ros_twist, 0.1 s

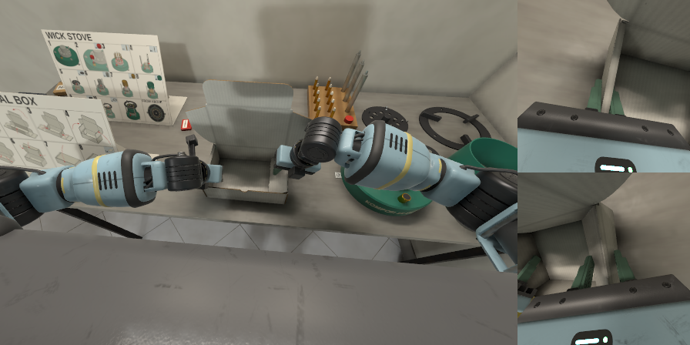R 489 -44 58, 20 27 -94, 5 -96 -27, 37. L 491 185 26, 55 0 -84, 0 -100 0, 9. Base. Head 5 58. Camera 181 5 535, 53 5 -85, 8 -100 0

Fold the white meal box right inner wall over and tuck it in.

right_twist: {linear: {x: -0.006, y: -0.005, z: -0.034}, angular: {x: -0.24, y: -0.30, z: -0.05}}
right_gripper: {position: 0.033}
left_twist: {linear: {x: 0.000, y: 0.000, z: 0.000}, angular: {x: 0.00, y: 0.00, z: 0.00}}
left_gripper: {position: 0.000}
cmd_vel: {linear: {x: 0.000, y: 0.000}, angular: {z: 0.00}}
head: {pan: 0.00, tilt: 0.00}
